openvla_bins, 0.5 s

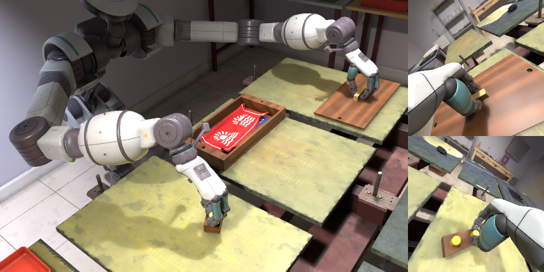R 23 207 1092, 7 80 59, 58 44 -68, 10, tips 22 42 153, 30 75 154, 5 70 154. L 600 -164 1561, 7 80 59, -77 -33 54, 13, tips 21 -41 153, 30 -73 154, 6 -74 154. Base. Camera 863, -7 -81 -59

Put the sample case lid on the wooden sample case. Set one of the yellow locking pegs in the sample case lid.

126 114 118 128 128 128 0 128 127 128 128 128 128 128 128 128 127 114 117 128 128 128 0 128 128 128 128 128 128 128 128 128 128 128 128
